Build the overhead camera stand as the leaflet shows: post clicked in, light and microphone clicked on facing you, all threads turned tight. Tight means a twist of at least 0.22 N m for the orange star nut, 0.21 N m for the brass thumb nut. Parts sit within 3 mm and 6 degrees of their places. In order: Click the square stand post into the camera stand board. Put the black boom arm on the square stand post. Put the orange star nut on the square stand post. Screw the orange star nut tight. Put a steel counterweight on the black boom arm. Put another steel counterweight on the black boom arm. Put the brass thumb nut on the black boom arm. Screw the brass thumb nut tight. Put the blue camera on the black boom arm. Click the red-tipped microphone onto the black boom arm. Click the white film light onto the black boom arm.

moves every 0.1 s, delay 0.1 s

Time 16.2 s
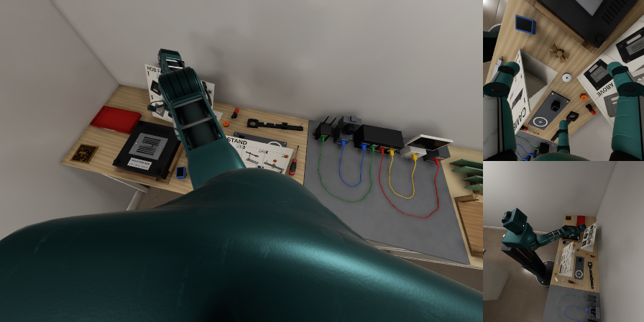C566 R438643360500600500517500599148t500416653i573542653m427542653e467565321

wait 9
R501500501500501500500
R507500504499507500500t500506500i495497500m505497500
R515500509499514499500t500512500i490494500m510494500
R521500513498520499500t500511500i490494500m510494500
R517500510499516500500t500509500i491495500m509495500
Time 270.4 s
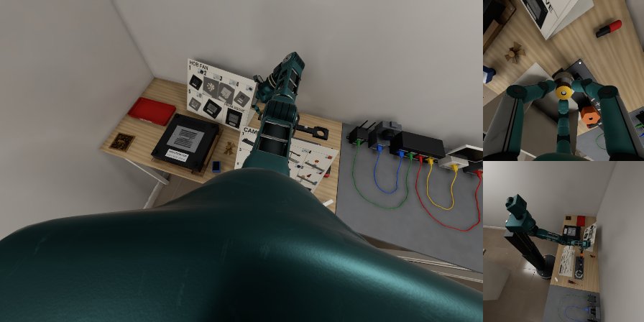C566 R529650382499600500600501504031t500476652i521512652m479512653e527587319

R500500500500504500500
R500501500500509500500t500505500i496498500m501500500
R500501500500524500500t500501499i498499499m503499499
R500501500499539500500t500505497i494496496m508495496
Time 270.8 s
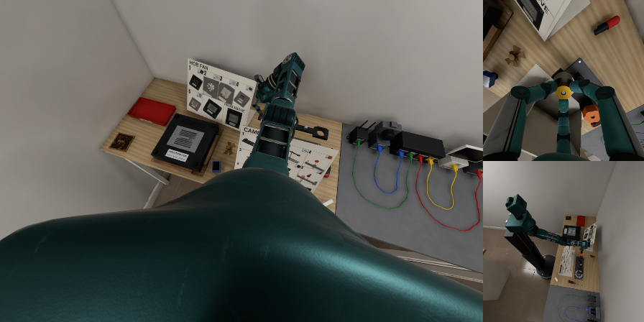C566 R529650382500600500600500494025t500480653i518510653m482511653e526590318

R501501499499549500500t500509495i489494494m514492493
R500501500500553500500t500511495i487493493m515492492
R500501500501554499500i488493494m514492493
R500501500500554500500t500510496
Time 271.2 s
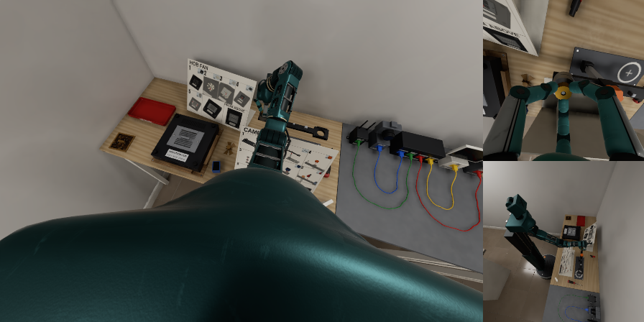C566 R529650382500600499573500431022t500481652i517510651m483510652e524606309

R500501500500554500500
R500501500500553500500
R500501500500536499500
R500500500500516499500
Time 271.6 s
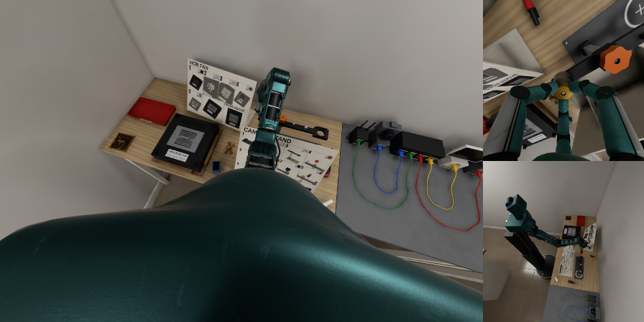C566 R529650382499600500507500400022t500481652i517510651m483510652e517615304

Rt500508497i490494496m512493495
R500501500500500500500t500506498i492496497m509494496
Rt500505498i493496497m508495496
Rt500502499i497498499m504498498
R500501500500499500500t500500499i500500499m500500499
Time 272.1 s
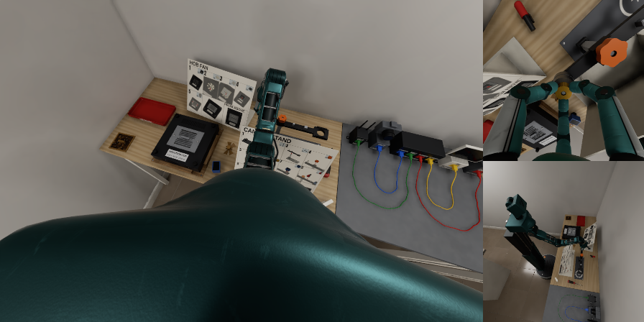C566 R529650382500600500500500400023t500480652i517510652m483510652e516615304

R500501500500493500500t500499500i501501500m499500500
R500501500500485500500t500498500i501501500m499501500
R500500500499471500500i501501500m499501500
R501500500499458500500
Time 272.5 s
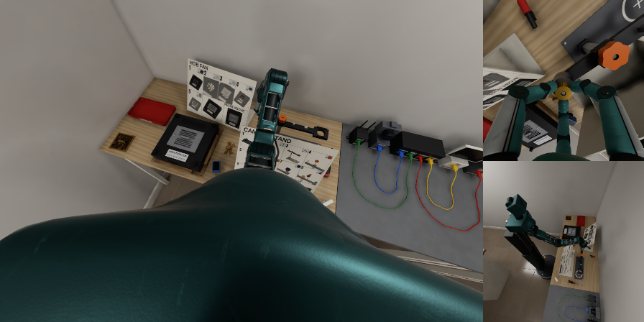C566 R529651382500600500510500401026t500479652i518511652m482511652e517615303

R501500500500451501500
R501500500500449501500
R500499501500449501500
R500499501500450501500
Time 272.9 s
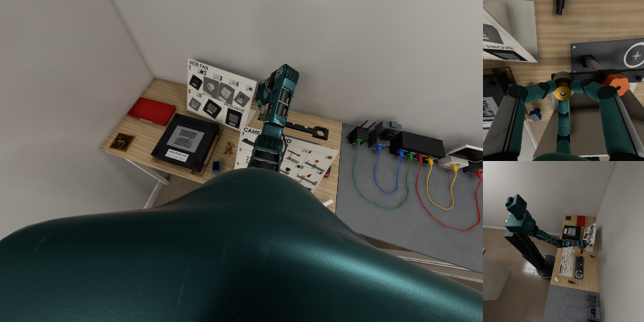C566 R529651381501600499569499427028t500477652i519511652m481511652e522609308

R500500500501454501500
R500500500501460500500t500499500i501500500m499501500
R500500501500466500500
R500499500500478500500i501501500
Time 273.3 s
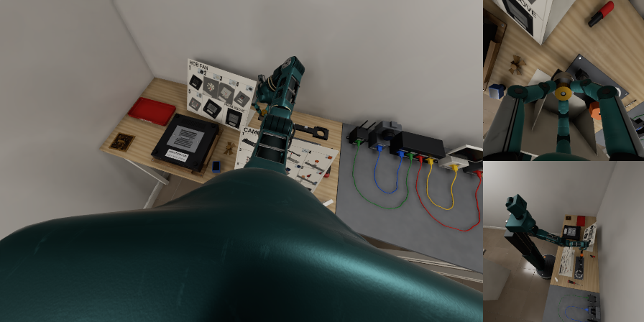C566 R529651381500600500599500485028t500477652i519511652m481511652e526595316

R500499499500491500500
R500501499t500499500
R500500500500500500500i501501501
hold
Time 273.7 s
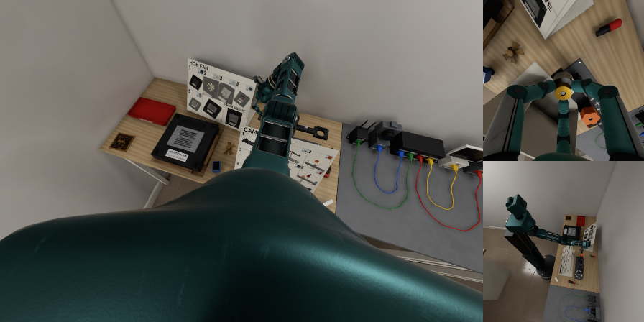C566 R529651381501600500600499504030t500476652i520512652m480512652e527587319

R500500500t500501500i499500500m501499500
Rt500504500i496498500m504498500
R500500500500502500500
R500500500500504500500t500504500i496498500m504498500
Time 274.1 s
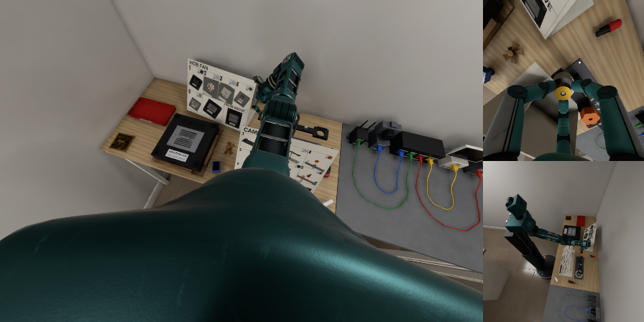C566 R529651382500600500600500504027t500478652i519511652m481511652e527587320

R500500500500507500500t500499500i496498500m499500500
R500500500500520500500t500502499i497498498m503498498
R500501500500534500500t500506497i492495496m509495496
R500501499500543500500t500511496i489494494m514492494
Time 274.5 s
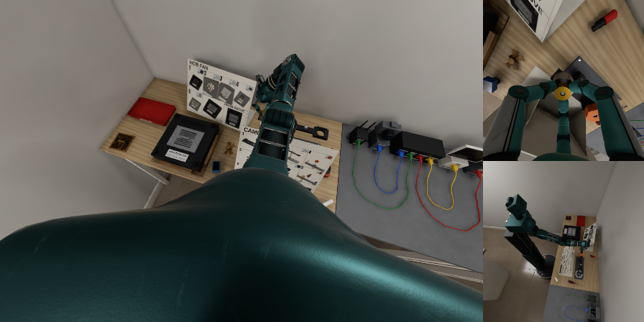C566 R529651382500600500599499484025t500478652i517510652m482510652e526593317

R500500499500549500500t500511496i488493494m514492493
R499500499500553500500
R499500500500554500500m513492493
R499500500501554500500m513492493
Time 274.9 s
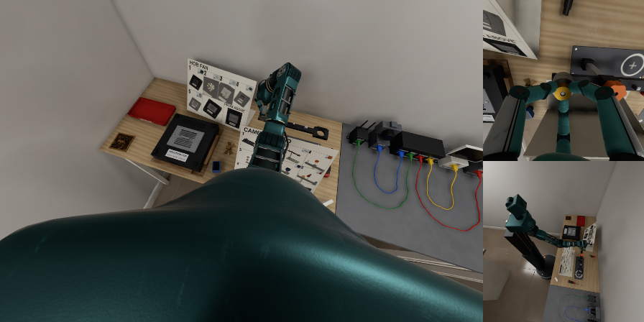C566 R529651382500600499564499423022t500480652i516509652m483510652e523608308

R499499500501553500500m513492493
R499499500501544500500
R499499501500524500500
hold
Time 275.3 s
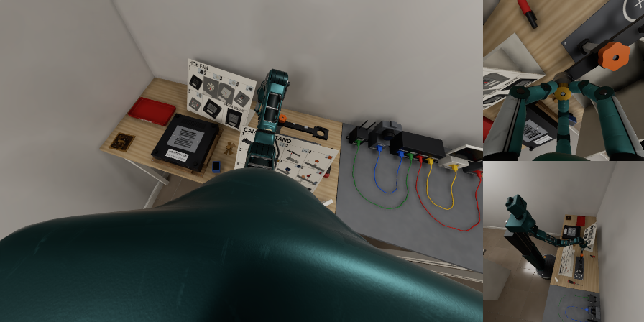C566 R529651381499600501503501400022t500480652i516509652m483510652e517616303

hold
Rt500508496i491495495m511493494
R500499500500498500500t500503499i496498498m504497498
R500499500500491500500t500499500i501500500m499500500
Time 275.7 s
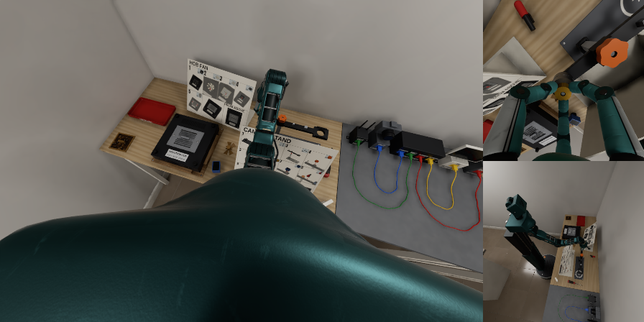C566 R529651382500600500501500400023t500480652i516509652m483510652e516616303

R500499500500482500500t500499500
R500500500500469500500t500498500i501501500m499501500
R500500500500457500500t500498500i502501500m498501500
R500500500500450500500t500498500
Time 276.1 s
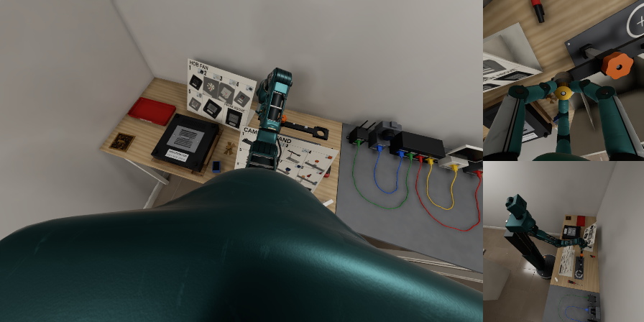C566 R529651382500600500533500406027t500478652i518511652m481511652e518615304

R500500501500449500500
R500500501500449500500i501501500
R500499500500450500500
R500499500500455500500i501501500
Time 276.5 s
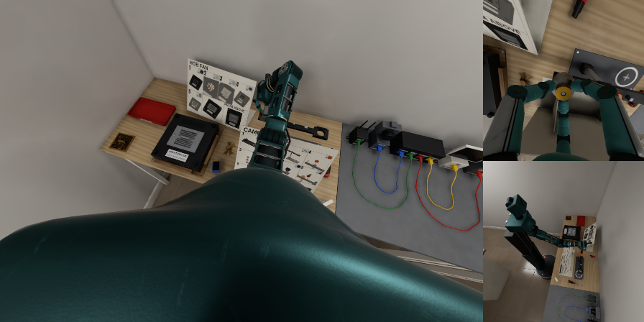C566 R529651382500600500588500452030t500476652i520511652m480512652e524606310

R500499500500461500500m499500500
R500499500500468500500
R500499500500481500500
hold
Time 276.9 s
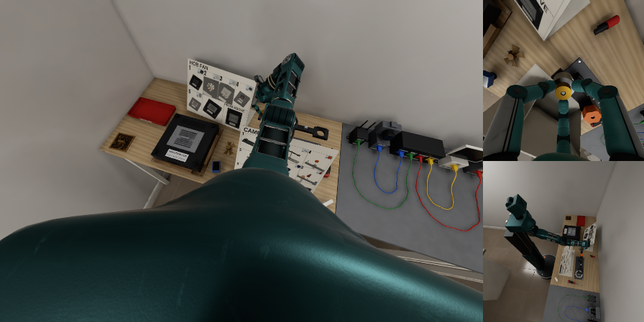C566 R529650382500600501600500502031t500476652i521512652m479512652e526591318

hold
R500500500500501500500i499500500m501499500
R500500500500502500500t500504500i496498500m504497500
R500500500500504500500
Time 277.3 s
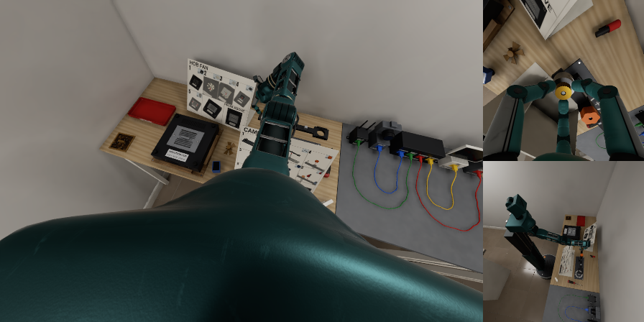C566 R529650382500600501600500504031t500476652i520512652m480512652e526588319

R500501500500509500500t500504500i496498500m504497500
R500501500500524500500t500499500i496497500m501500500
R500501500500539500500t500503499i496498498m505497498
R500501499500549501500t500507497i492495496m510494495
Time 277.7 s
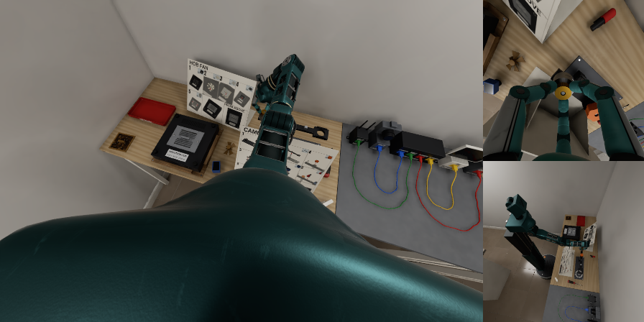C566 R529650382501600500598499480025t500478653i517510653m481511653e526594316

R500500499500553501500t500511495i487493492m515491492
R499500499500554500500t500511495
R499500500500554500500
R499500500500553500500i488493494
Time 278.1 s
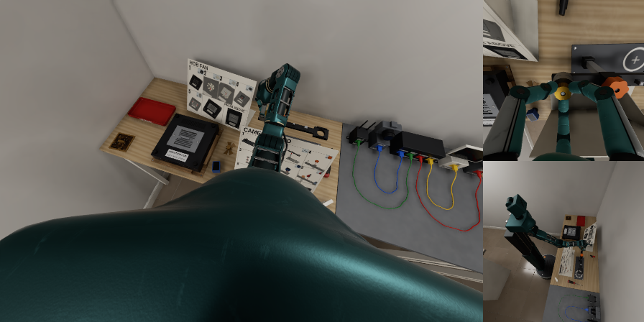C566 R529651381500600500558500418022t500480652i516509652m483510652e522610307

R499500500501552500500
R499499500501537499500
hold
hold
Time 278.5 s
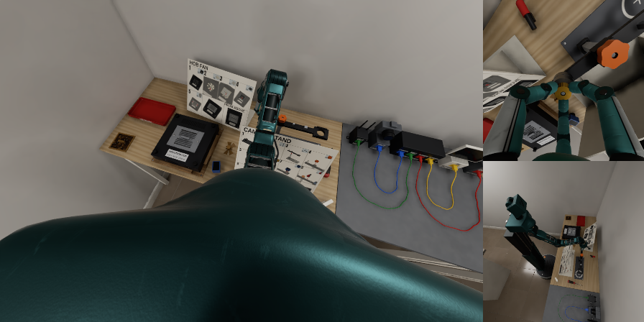C566 R529651382500600501501501400022t500480652i516509652m483510652e516616303

R500499500500500500500
Rt500508497i490494495m512494495
Rt500503499i496497498m505497498
R499500500499499500500t500499500i501500500m499500500
R499500500499493500500
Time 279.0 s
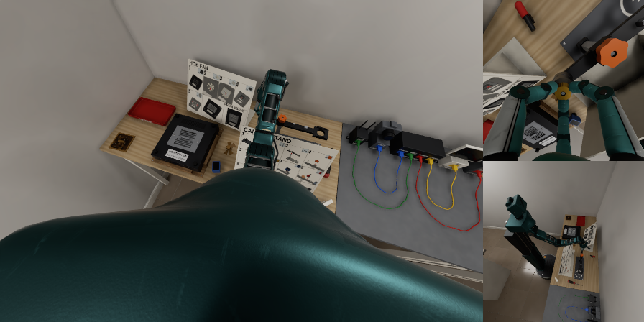C566 R529651381500600501500501400023t500480652i517510652m483510653e516616303

R499500500500485500500t500498500i501501500m499501500
R500500500500471500500t500498500i501501500m498501500
R500500500500459500500
R500500500500451500500
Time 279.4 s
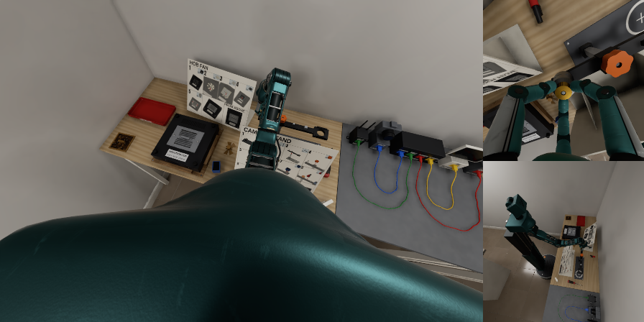C566 R529651381500600500530500405028t500477652i519511652m481511653e518615304

R501500500500449500500i500500499
R501499501500449500500t500501500
R500499501500450500500
R499500501500454501500t500500499i501501500m499501500
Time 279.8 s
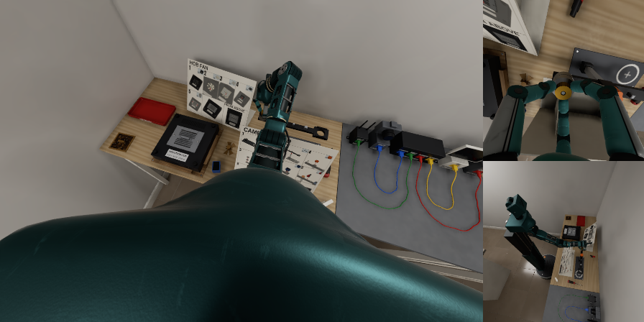C566 R529651381501600500586499448029t500477652i519511652m480511653e523606309

R500500501499459500500t500499500
R500499500499465500500
R500499500500479500500t500499501
R500500499500492500500i501500501
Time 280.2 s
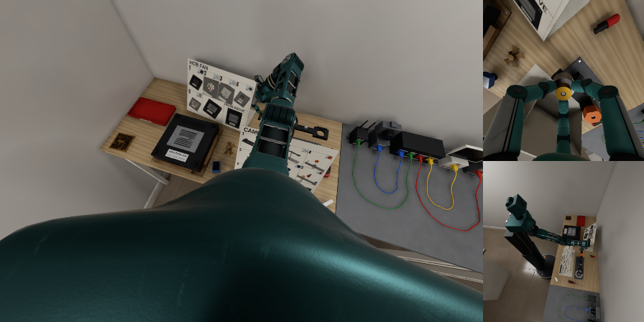C566 R529651382501600500600499501031t500477652i520512652m479512653e526590318

R500500499500499500500
hold
hold
R500501500500501500500t500504500i497498500m504498500
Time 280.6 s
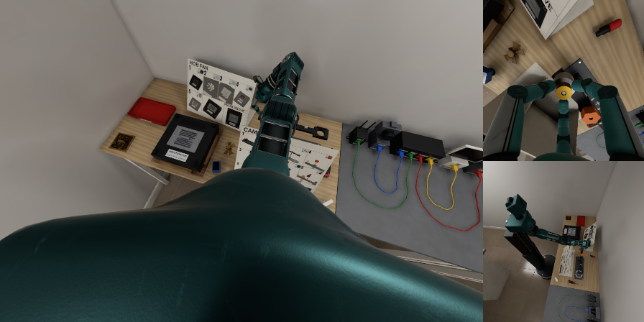C566 R529650382500600500600500504032t500476653i521512653m479512653e526587320

R500501501500502500500t500505500i495497500m505497500
R500500501500504500500t500505500
R500499500500508500500t500505500i495497500m501499500
R500500500500523500500t500503499i496498498m505497498
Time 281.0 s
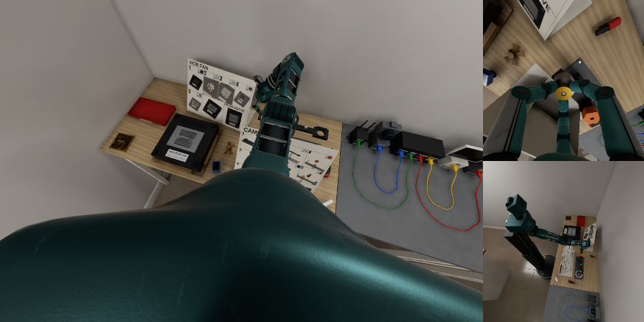C566 R529651382500600500600500500025t500480653i518510653m481511654e526588319

R500501500500538500500t500506497i492495496m510494495
R501501499500547500500t500508495i489494493m513492493
R501500499500551500500t500509496i488493494m514492493
R500500500500553500500t500510495i487493493m514492492
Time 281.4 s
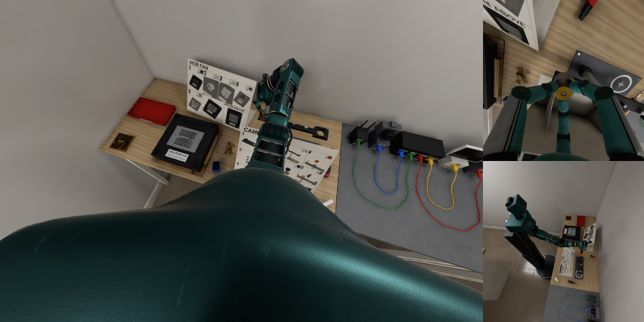C566 R529651382500600499585499448022t500481652i517510652m482510653e525602312

R500500500501554500500t500511495m515491492
R499500499501554500500i487493493
R500500499500553500500
R499500500500538500500
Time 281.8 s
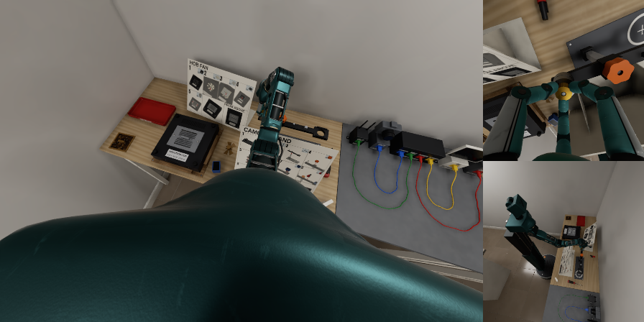C566 R529651382500600500525500403022t500481652i516510652m483510652e519614304

R499500500500518500500
hold
Rt500510496m514492493
Rt500507497i491495495m510494495
